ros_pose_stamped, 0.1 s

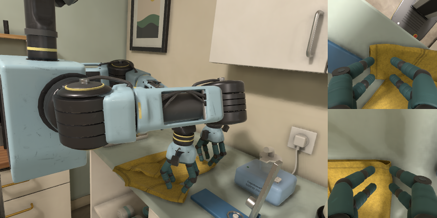R 572 -128 915, 0 0 -100, 0 -100 0, 24, tips 19 -20 132, 19 20 131, -19 20 131, -19 -20 131. L 362 -183 917, 0 0 -100, -54 84 0, 28, tips 19 22 131, 19 -22 131, -19 -22 131, -19 22 131. Base. Camera -47 -575 1288, 62 74 -25, 78 -63 8
right_pose: {position: {x: 0.5719, y: -0.1278, z: 0.9153}, orientation: {x: 1.000, y: -0.001, z: -0.001, w: 0.001}}
right_gripper: {position: 0.0241}
right_thumb: {thumb_x: 0.0186, thumb_y: -0.0204, thumb_z: 0.1316}
right_index: {index_x: 0.0186, index_y: 0.0199, index_z: 0.1310}
right_middle: {middle_x: -0.0186, middle_y: 0.0200, middle_z: 0.1311}
right_ring: {ring_x: -0.0186, ring_y: -0.0195, ring_z: 0.1312}
left_pose: {position: {x: 0.3617, y: -0.1831, z: 0.9173}, orientation: {x: 0.282, y: -0.960, z: 0.000, w: 0.001}}
left_gripper: {position: 0.0275}
left_thumb: {thumb_x: 0.0186, thumb_y: 0.0218, thumb_z: 0.1313}
left_index: {index_x: 0.0186, index_y: -0.0220, index_z: 0.1311}
left_middle: {middle_x: -0.0186, middle_y: -0.0218, middle_z: 0.1310}
left_ring: {ring_x: -0.0186, ring_y: 0.0220, ring_z: 0.1309}
base: {forward: 0.0000, left: 0.0000, turn_left: 0.000}

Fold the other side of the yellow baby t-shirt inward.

right_pose: {position: {x: 0.5717, y: -0.1278, z: 0.9144}, orientation: {x: 1.000, y: -0.001, z: -0.001, w: 0.001}}
right_gripper: {position: 0.0239}
right_thumb: {thumb_x: 0.0186, thumb_y: -0.0206, thumb_z: 0.1315}
right_index: {index_x: 0.0186, index_y: 0.0203, index_z: 0.1311}
right_middle: {middle_x: -0.0186, middle_y: 0.0198, middle_z: 0.1312}
right_ring: {ring_x: -0.0186, ring_y: -0.0196, ring_z: 0.1312}
left_pose: {position: {x: 0.3619, y: -0.1846, z: 0.9153}, orientation: {x: 0.276, y: -0.961, z: 0.001, w: 0.000}}
left_thumb: {thumb_x: 0.0186, thumb_y: 0.0220, thumb_z: 0.1313}
left_ring: {ring_x: -0.0186, ring_y: 0.0219, ring_z: 0.1309}
